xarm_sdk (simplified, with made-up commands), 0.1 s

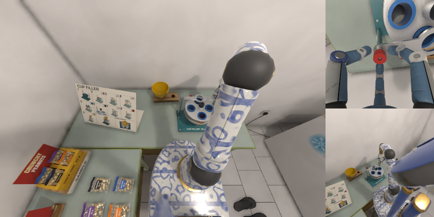R 485 -210 228, 0 1 -100, 62 78 1, 38, tips 0 -27 146, 23 14 147, -23 14 147. Base. Camera 11 152 758, 57 1 -82, 1 -100 0
arm.set_servo_cartesian([484.9, -209.8, 227.8, 179.4, -0.3, 141.4])
arm.set_gripper_position(228)
arm.move_thumb(0.0, -26.9, 146.2)
arm.move_index(23.3, 13.7, 147.0)
arm.move_middle(-23.4, 13.6, 146.7)
base.move(0.0, 0.0, 0.0)

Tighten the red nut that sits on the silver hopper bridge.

arm.set_servo_cartesian([486.0, -209.9, 227.7, 179.4, -0.3, 170.9])
arm.set_gripper_position(227)
arm.move_thumb(0.0, -26.1, 146.1)
arm.move_index(23.2, 13.7, 147.0)
arm.move_middle(-23.3, 13.6, 146.7)
base.move(0.0, -0.1, 0.0)
